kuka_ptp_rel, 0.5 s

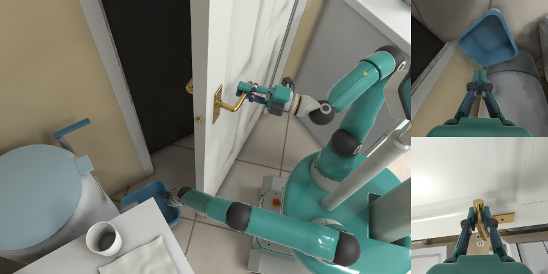R joints -50 -5 122 -111 59 23, 473 -99 1020, 100 -8 2, 4 17 -99, 14. L joints -4 77 64 -45 17 47, 704 80 373, 45 -13 -88, -8 98 -18, 0. Torso joints 198. Camera 449 486 1769, 10 -47 -87, -97 -24 2

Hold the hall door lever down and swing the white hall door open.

R: PTP_REL {A1 -0.24, A2 -0.05, A3 -0.10, A4 0.28, A5 0.05, A6 -0.49}
R: GRIP(46.3)
L: PTP_REL {A1 0.03, A2 0.00, A3 0.00, A4 0.10, A5 -0.04, A6 -0.11}
